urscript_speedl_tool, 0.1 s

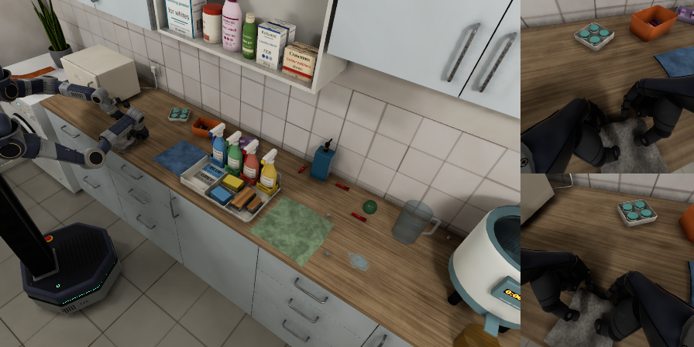R -619 1161 1426, -61 79 -3, 53 43 73, 28, tips 15 17 124, 15 76 125, 6 44 74, -10 40 66, -22 39 59. L -661 1160 1454, 18 79 -59, -52 -43 -74, 28, tips 15 -17 125, 15 -76 125, 7 -43 74, -10 -40 66, -22 -39 60. Base. Camera 1197, 5 70 72, 100 -7 0

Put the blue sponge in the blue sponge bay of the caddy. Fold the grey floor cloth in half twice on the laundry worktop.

speedl(in_tool([0.004, 0.005, -0.011, 0.00, 0.00, 0.00]), a=5) # right
rq_move(182) # right
set_thumb([0.000, 0.000, 0.000]) # right
set_index([0.000, 0.000, 0.000]) # right
set_middle([0.000, 0.000, 0.000]) # right
set_ring([0.000, 0.000, 0.000]) # right
set_little([0.000, 0.000, 0.000]) # right
speedl(in_tool([0.004, -0.006, -0.004, 0.00, 0.00, 0.00]), a=5) # left
rq_move(180) # left
set_thumb([0.000, 0.000, 0.000]) # left
set_index([0.000, 0.000, 0.000]) # left
set_middle([0.000, 0.000, 0.000]) # left
set_ring([0.000, 0.000, 0.000]) # left
set_little([0.000, 0.000, 0.000]) # left
set_base([0.000, 0.000, 0.00])
